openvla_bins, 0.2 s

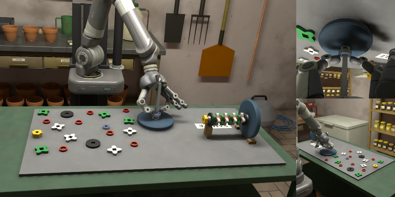R 40 59 1444, 15 98 -10, 91 -10 41, 24, tips 0 -26 158, 30 125 157, 0 21 160, -30 123 159. Base. Camera 713, 9 -91 -41

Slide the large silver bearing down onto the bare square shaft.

128 133 130 128 128 128 29 128 130 126 128 126 130 128 123 125 128 126 129 128 128 128
